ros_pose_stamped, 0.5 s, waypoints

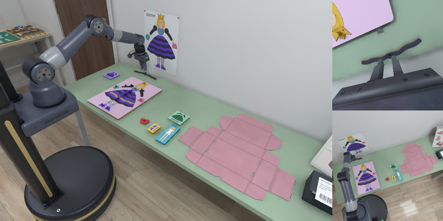R 732 -60 67, 17 -2 -99, 8 100 -1, 24. Base. Camera -288 -1034 763, 63 47 -61, 61 -79 2
pose: {position: {x: 0.7321, y: -0.0605, z: 0.0668}, orientation: {x: 0.040, y: 0.996, z: -0.007, w: 0.085}}
gripper: {position: 0.0242}
base: {forward: 0.0000, left: 0.0000, turn_left: 0.000}

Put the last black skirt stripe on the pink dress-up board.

pose: {position: {x: 0.7481, y: -0.0587, z: 0.0529}, orientation: {x: 0.001, y: 0.996, z: 0.000, w: 0.085}}
